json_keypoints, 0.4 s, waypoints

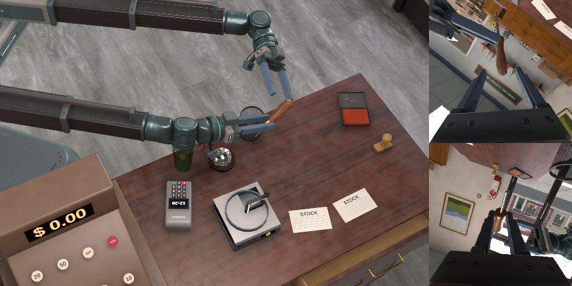R 975 94 211, 78 59 -21, -63 74 -24, 24. L 988 163 255, 51 -86 -3, 64 40 -66, 61. Camera 1057 -822 1607, -12 50 -86, 95 32 5
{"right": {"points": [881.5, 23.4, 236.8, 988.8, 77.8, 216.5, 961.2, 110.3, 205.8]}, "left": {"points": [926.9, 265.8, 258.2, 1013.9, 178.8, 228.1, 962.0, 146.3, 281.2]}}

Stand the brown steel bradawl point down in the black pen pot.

{"right": {"points": [881.6, 23.3, 236.6, 981.5, 86.5, 213.7, 969.0, 101.3, 208.8]}, "left": {"points": [931.7, 259.0, 259.1, 1017.1, 171.5, 229.4, 968.8, 140.4, 279.2]}}
